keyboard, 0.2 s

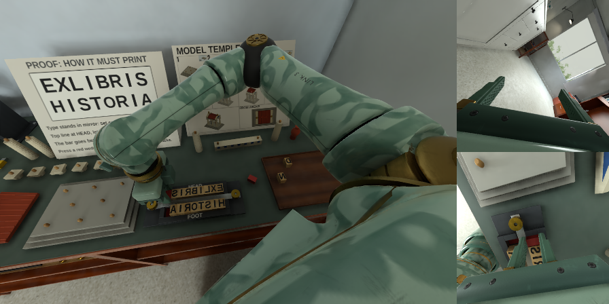R -170 400 173, 1 100 0, -13 0 99, 25. L -197 711 -540, 28 8 -96, -66 -71 -25, 110. Base. Head -38 51. Camera 1232, 0 78 63, 100 0 0

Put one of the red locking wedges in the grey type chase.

R> a1 x1
